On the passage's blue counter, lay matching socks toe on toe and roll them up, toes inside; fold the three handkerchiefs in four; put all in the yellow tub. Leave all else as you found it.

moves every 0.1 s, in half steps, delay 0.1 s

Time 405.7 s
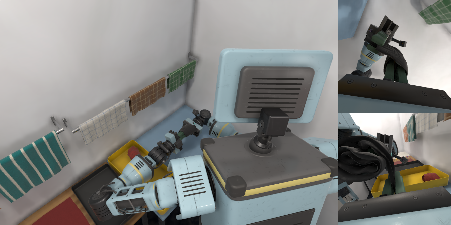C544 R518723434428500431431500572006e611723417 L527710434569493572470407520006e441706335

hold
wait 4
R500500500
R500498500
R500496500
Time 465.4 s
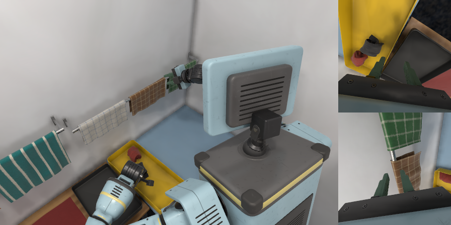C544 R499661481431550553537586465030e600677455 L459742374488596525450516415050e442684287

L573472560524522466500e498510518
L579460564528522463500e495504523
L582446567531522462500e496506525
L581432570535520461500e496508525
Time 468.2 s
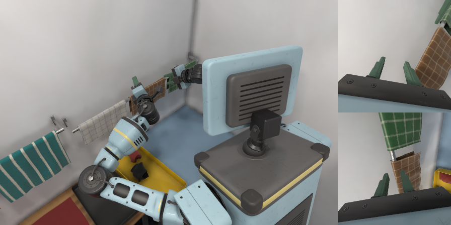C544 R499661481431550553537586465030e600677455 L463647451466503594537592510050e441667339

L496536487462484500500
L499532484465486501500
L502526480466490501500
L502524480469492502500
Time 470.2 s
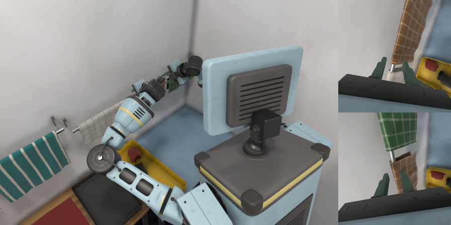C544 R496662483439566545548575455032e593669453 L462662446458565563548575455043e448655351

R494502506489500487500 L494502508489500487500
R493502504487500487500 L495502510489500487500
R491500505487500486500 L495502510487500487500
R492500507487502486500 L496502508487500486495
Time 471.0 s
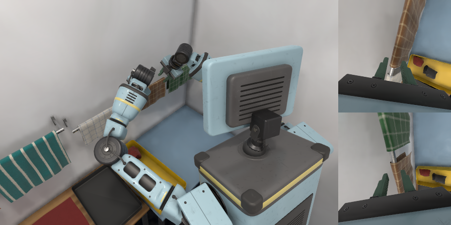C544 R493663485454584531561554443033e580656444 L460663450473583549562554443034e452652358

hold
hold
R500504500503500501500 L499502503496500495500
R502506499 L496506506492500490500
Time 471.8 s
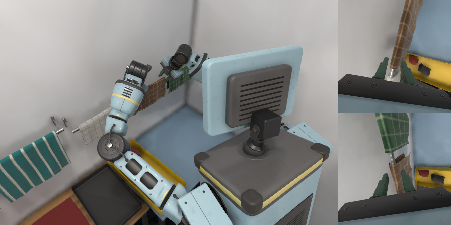C544 R493665485454583531561555442033e581657445 L458665451480589542566544439034e455651361

R498508501 L497510503
R498510501 L495510504
R499510503 L495510504
R497510505 L495510504
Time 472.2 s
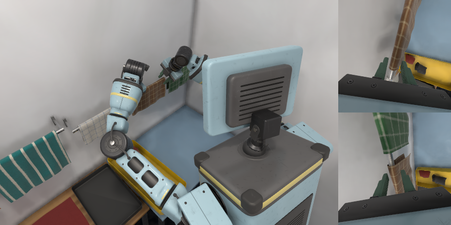C544 R493666486454583532561556443033e581659446 L458666451485591538568538437034e456651363

R496510506 L497512503
R493510504 L497512503
R493510504 L496512501
R494508506 L498510501
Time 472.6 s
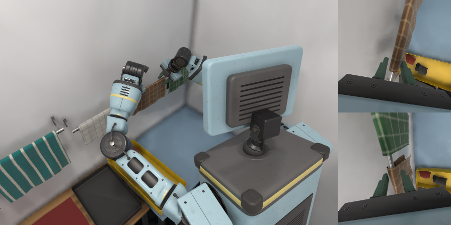C544 R492668487454583532560555443033e581660445 L457669452485591538568538437034e456652363

R495506504
L501502502
R500500500
hold
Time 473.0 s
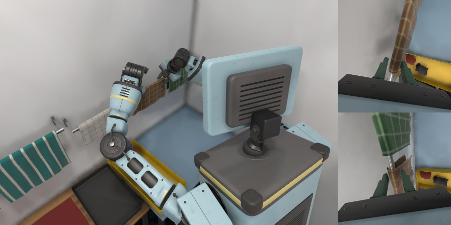C544 R491670487454583532561555443033e580660445 L457670452485591538568538437034e456653363

R500500500501500502497 L500500500500500500497
hold
R500500500
hold
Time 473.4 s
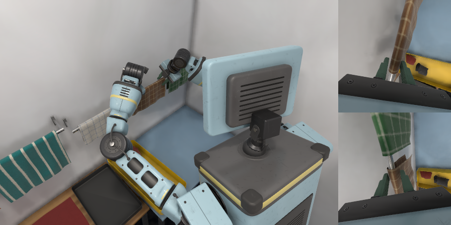C544 R491670487453582532560556443030e580661445 L457671452485591538568538437031e456653363

R500500500499500498497 L500500500500500500497
hold
R500500500500500500497 L500500500500500500497
hold
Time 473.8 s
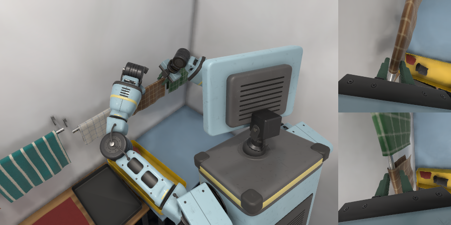C544 R491670487454583532561556443024e580660445 L457670452485591538568538437025e456653363

hold
hold
hold
hold
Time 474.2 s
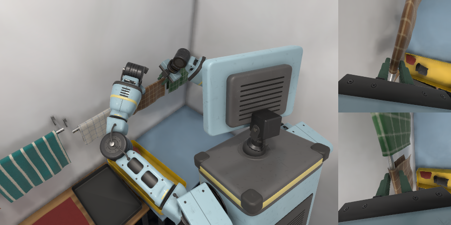C544 R491670487454583532560556443024e580660445 L457670452485591538568538437025e456653363

hold
hold
hold
hold
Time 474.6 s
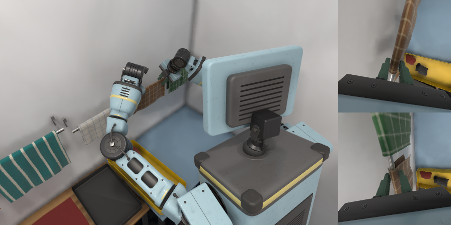C544 R491670487454583532560556443024e580660445 L457670452485591538568538437025e456653363

hold
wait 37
R500500500500500500497 L500500500500500500497
hold
R500500500500500500497
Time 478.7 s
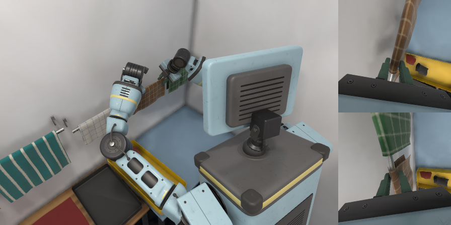C544 R491669488453583532560556443021e580660445 L457670452485591538568538437025e456653363

L500500500500500500497
R501502497500498500497
L500500500500500500497
R501502497499500498500
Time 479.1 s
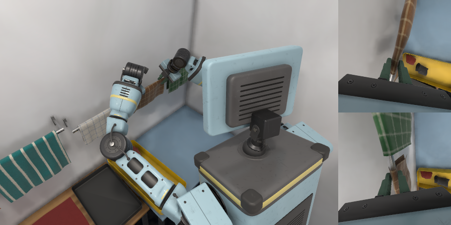C544 R491669488453582532560557443018e580660445 L457671452485591538568538437019e456653363

hold
hold
hold
hold
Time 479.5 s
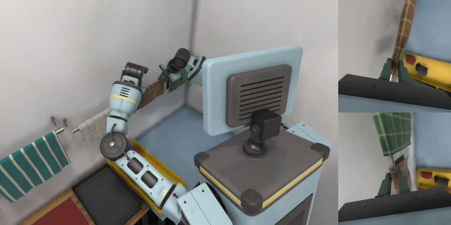C544 R491669488453582532560556443018e580660445 L457671452485591538568538437018e456653363

hold
hold
hold
hold
hold
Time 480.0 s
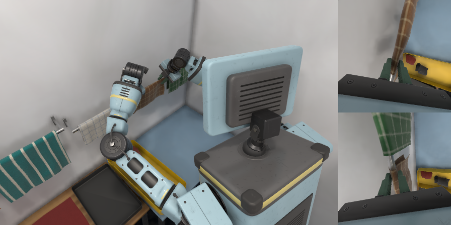C544 R491669488453582532560556443018e580660445 L457671452485591538568538437018e456653363

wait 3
R501500497 L500498500
R501496497 L502496499
R503494497 L501494497
R503492497 L501492497
R503492497 L501492497
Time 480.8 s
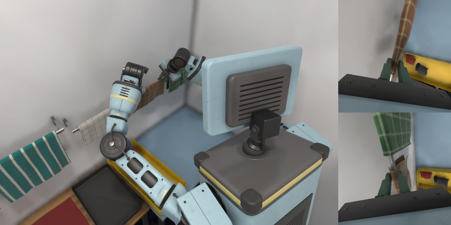C544 R491669488454583532560556443018e580660445 L457670452485591538568537436018e456653363

R503492497 L502492499
R503492497 L502494499
R503494497 L502494499
R502498499500500500497 L501496497500500500497
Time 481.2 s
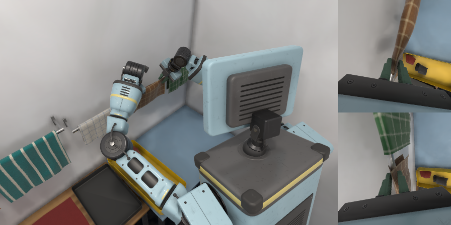C544 R492667487454583532560556443016e580659445 L457668452485591538568538437016e456652363

R502498499 L500498500
R502496499 L500498500500500500497
R502496499500500500497 L502496499
R501496497 L499496498500500500497
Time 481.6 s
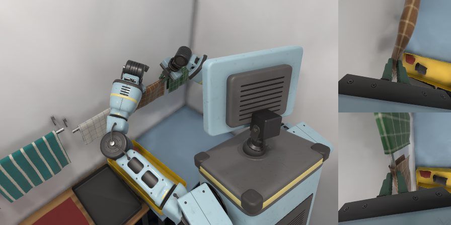C544 R492666486454583532560556443010e581659445 L458668452485591538568538437012e456652363

R501496497500500500497 L501496497
R501496497 L502498499500500500497
R504496499500500500497 L502496499
R504494499 L500496500500500500497
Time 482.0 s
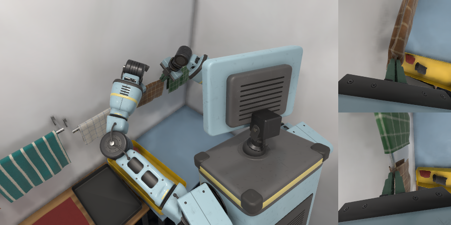C544 R493666486454583532560556443002e581659445 L458667451485591538568538437002e456651363

R501494497 L502494499
R501496497 L502494499
R501496497 L501494497500500500507
R504496499500500500507 L501496497
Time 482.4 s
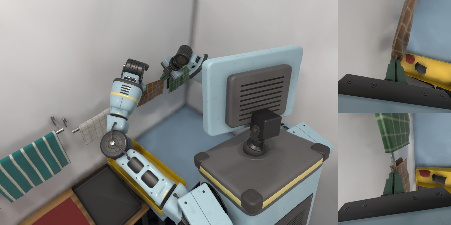C544 R493664485454583532560556443002e581658445 L458666451485591538568538437002e456651363

R504496499 L502496499
R502498499
hold
hold
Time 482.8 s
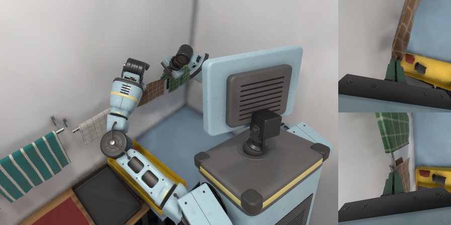C544 R494664485453583532560556443002e582658445 L458665451485591538568538437002e457650363

hold
hold
hold
hold
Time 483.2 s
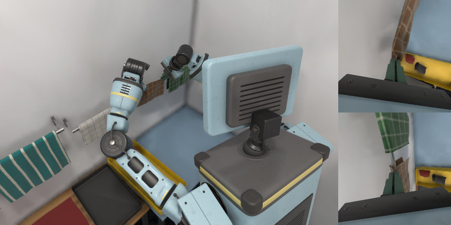C544 R494664485453583532560556443002e582658445 L458665451485591538568538437002e457650363

hold
hold
hold
hold
hold
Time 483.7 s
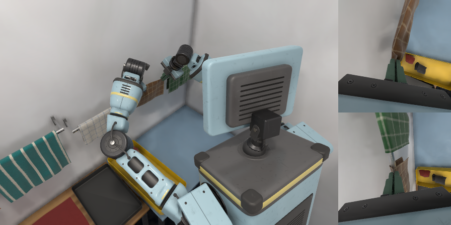C544 R494664485453583532560556443002e582658445 L458665451485591538568538437002e457650363

Re495506497
Re487516492
R499500498e482520489
Re479520488
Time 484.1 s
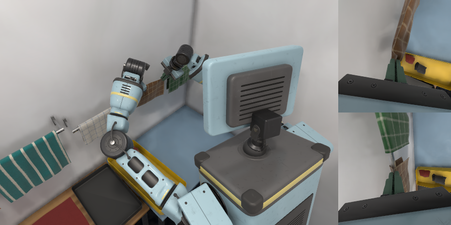C544 R494664485454583532560556443002e580660445 L458665451485591538568538437002e457650363

R500500500e479520488
Re480518486
hold
hold
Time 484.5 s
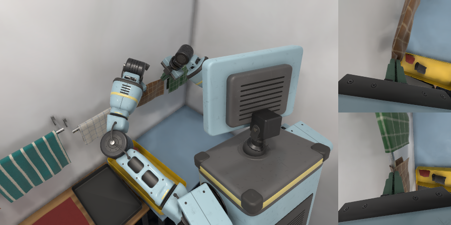C544 R494664485454583532560556443002e576664442 L458665451485591538568538437002e457650363

hold
hold
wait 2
R499496498 L501496497
R501482497501498502500 L504482494506500506500
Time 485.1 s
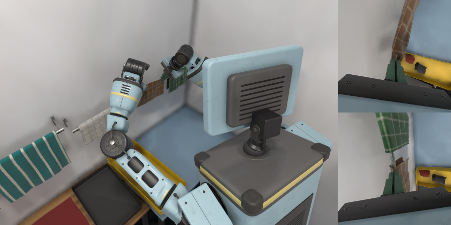C544 R494664485454583532560556443002e576664442 L458665451485591538568538437002e457650363

R503468495503498503500 L508466491511500513500
R506460492504500505500 L511458488513500514500
R507460489504502505500 L513460487513500514500
R509466490504500505500 L511464488513500514500
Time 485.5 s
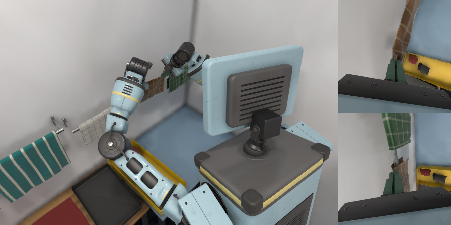C544 R494658484452581533559558444002e576662442 L460659449478587544565547440002e455648360

R509470490506500504500 L513468489513500513500
R511474490506500506500 L514474487513500513500
R511478488506500506500 L514478487513500513500
R511486488504500507500 L516484484511500513500
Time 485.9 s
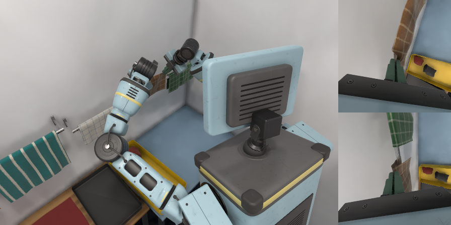C544 R496651482449578536557563447002e578661443 L463652447470580552559559445002e453647357

R512492485506500506500 L516490484511500513500
R516498484507500508500 L518496483510500511500e489496480
R519500481510500509500 L521500480510500511500
R525500479510500511500 L526502476513500513500
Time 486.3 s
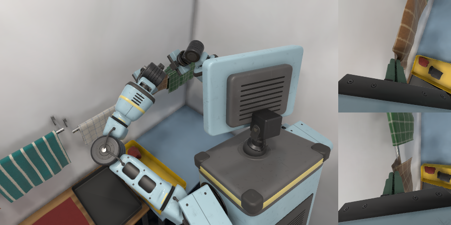C544 R499649479444573540553568450002e580666445 L466650443463572559553568450002e451646353

R528500476510500511500e520546510 L530500475513500513500
R530504475510498511500e520550508 L530502475511500513500
R530502475513498513500 L530502475511500513500
R528504478510500511500 L528504478510500511500
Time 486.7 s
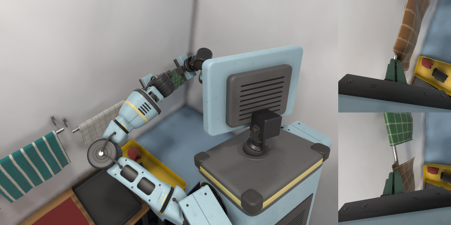C544 R504649474439565545548575455002e584676448 L471650439457564564547576456002e450646350

R526502483510500509500 L523502482509500508500
R521504489507500508500 L520502489506500506500
R515504495504500505500 L515506495
R511508501 L511508502501500502500
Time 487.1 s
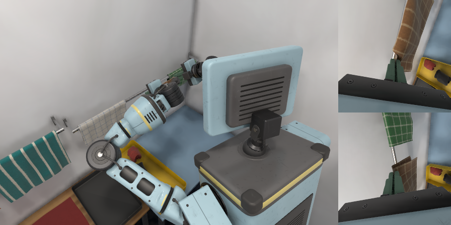C544 R511649470434556550541583462002e589684449 L478650434452555569541583462002e449646349

R509512508 L509514508
R510524511499500498500 L510522511497500499500
R513532514497500497500 L513530514497500497500
R516538516496500495500 L517538518496500495500
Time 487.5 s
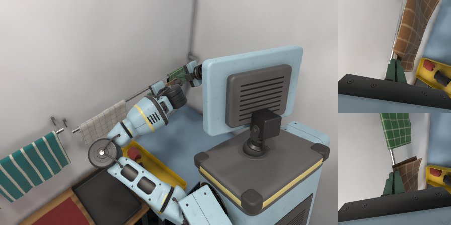C544 R513652471434555550540583462002e592687450 L480653435452555569541583462002e450647352

R517544520494500496500 L517546520496500495500
R518552521494500496500 L518552521494500496500
R518556521494500494500 L518556521494500494500
R520560523493500492500 L520560523494500494500
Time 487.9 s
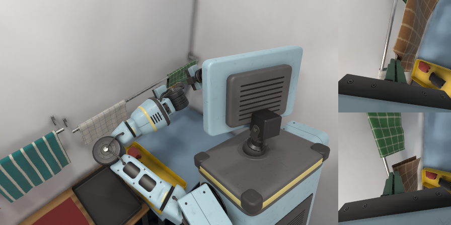C544 R516660474435559549543581459002e596693451 L483661439453558567543581460002e452651356

R520564523493500492500 L520564523494500494500e510524522
R520566523494500494500 L522566522493502492500e511524521
R520566521494500494500 L520566521493500492500e511528520
R520566521493500492500 L520564521493500492500
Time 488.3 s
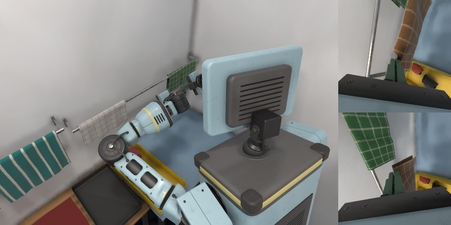C544 R520674479439564546547576456002e603700450 L487674444456563564547577456002e454657361

R519566519493500492500 L519564519494500494500
R517564518494500494500 L517564518494500494500
R515560514494500494500 L515560514496500493500
R515558512494500494500e516528490 L513558513496500493500
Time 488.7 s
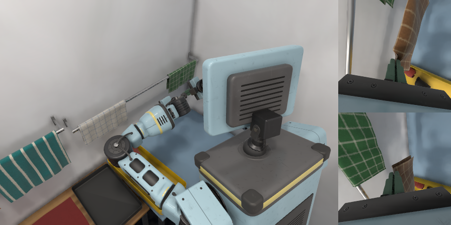C544 R525689484442570542551571452002e609706449 L492690448460569560551571452002e456664366

R512558511494500494500 L512558511494502494500
R511560509494500494500 L512560511493502492500
R513562508493500492500 L512560511493500492500e509524508
R515564508493500492500 L513564508493500492500e510526509
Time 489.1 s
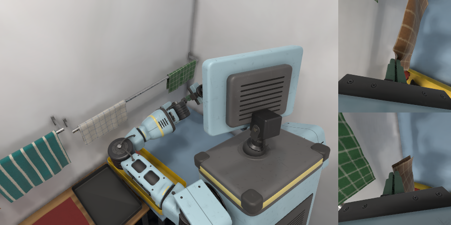C544 R528702486446575538554566448002e613712447 L494703451465574557555566449002e458671368

R516564509493500492500 L515566508493500492500e510530509
R515568508493500492500 L515568506493500492500
R513562506494500494500 L513562506494500494500
R512564504494500494500 L512562504494500494500
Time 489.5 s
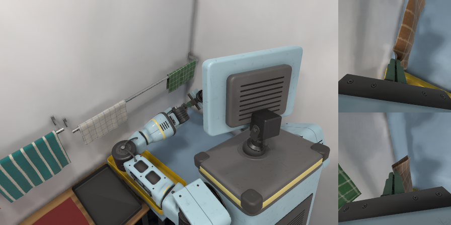C544 R531716488450580534558560445002e616717445 L498717453469579553558560445002e460677370

R511562502494500494500 L514562504494500494500
R511560501496500495500 L511560502496500495500
R511556501496500495500 L509556501496500495500
R508552499 L508552499
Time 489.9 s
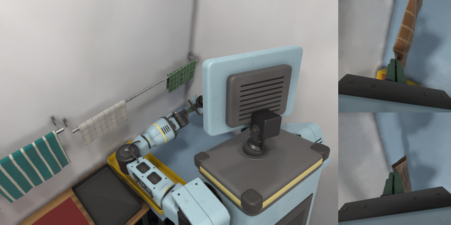C544 R533730489454583531561555443002e620721442 L500730454472582550561555443002e462684371

R506544498497500499500 L508544497
R504528499 L506528498499500498500
R502508499
hold
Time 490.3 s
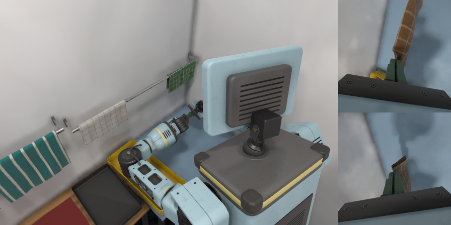C544 R535739489455584529562553442002e622724440 L502740453474583549562553442002e464690370

hold
hold
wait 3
R500502500 L500502500e503492501
R500504500e499494490 L500504500e506486498
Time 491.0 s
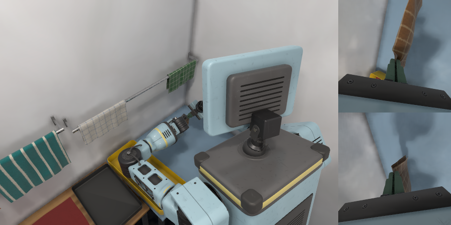C544 R535739489455584530562553442002e622724440 L502740453474584548562553442002e464689370

R499506498e499486485 L500504500e511482494
R499506498499500498500e502474482 L499506498498500501500e516480490
Re504466480 Le519476487
R502502499e503462478 L500502500e523472486
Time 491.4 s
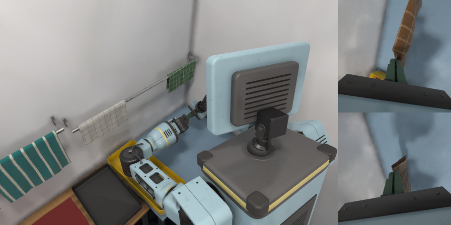C544 R535739489456585530562553442002e622720438 L501740453474584548562553442002e466686369

R502502499e503464478 L502504499e525472485
R500500500500500500500e502466480 L502500499e523476486
R500500500e501474485 L499500498e517482488
R500500500500500500500e501488491 L500500500e508490493
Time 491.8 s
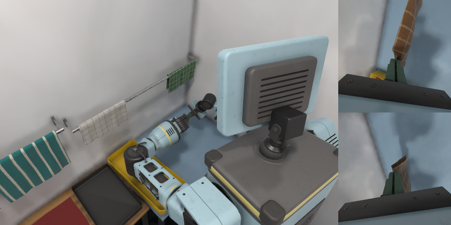C544 R535739489456585530562553442002e622712434 L502739453474584548562553442002e471680367

L500500500
R500500500
R500494500
hold
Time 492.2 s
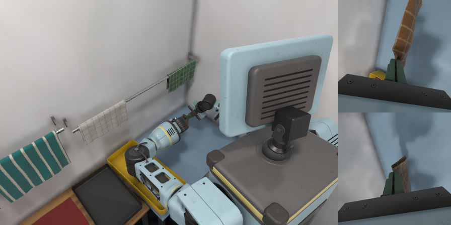C544 R535740489456585529562552442002e622711432 L502740453474584548562552442002e472679366

hold
hold
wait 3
R501514497 L503514497
R505530496 L505530496
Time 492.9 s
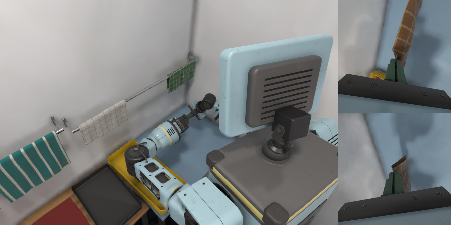C544 R535739489456585530562553442002e622711432 L501740453474584548562553442002e472679366

R506538494 L506538494
R506534494 L508534493
R508532491 L508532493502500499500
R509530490 L509532490
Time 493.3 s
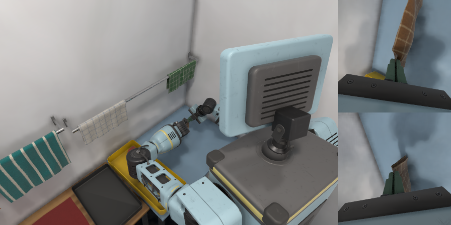C544 R536747487456585530562553442002e624713430 L503747452474584548562553442002e473682365

R509530489 L509528490
R511528488 L511528488
R514530487 L513530487
R516530486 L514530485
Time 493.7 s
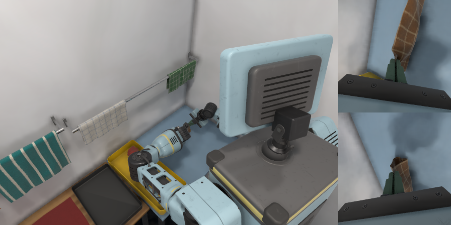C544 R538753485456585530562553442002e627716428 L505754450474583548562553442002e474687364

R519530481 L517530482
R521530480 L521530480e508512499
R522530478 L525530479
R526528476 L526528476
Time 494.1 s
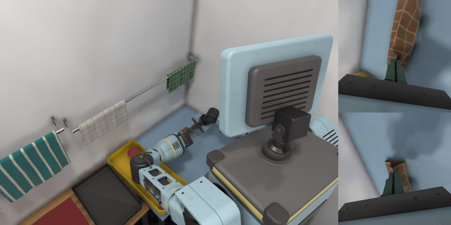C544 R542760481456585530562553442002e631719425 L509760446474583549562553442002e476690364

R525528475 L527528474
R525524475 L526524476
R526522476 L524522477
R525520479 L524520477
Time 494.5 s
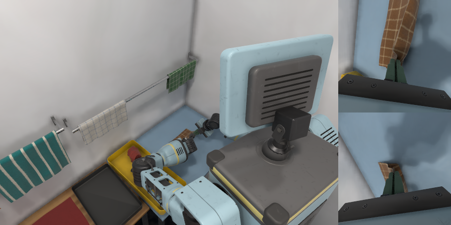C544 R548765476456585530562553442002e638722421 L515766441474583549562553442002e478694363

R523518480 L522518478
R521516480 L521514480
R521514480 L521514480
R520512478 L521514480
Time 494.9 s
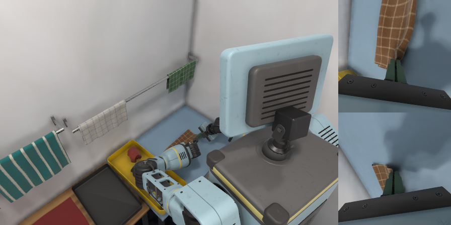C544 R553769472456585530562553442002e644724418 L520770436474583548562553442002e479697362

R521512480 L519512481
R519510481 L519510481
R519508481498500501500 L521508480
R518506483 L520506483e507504502
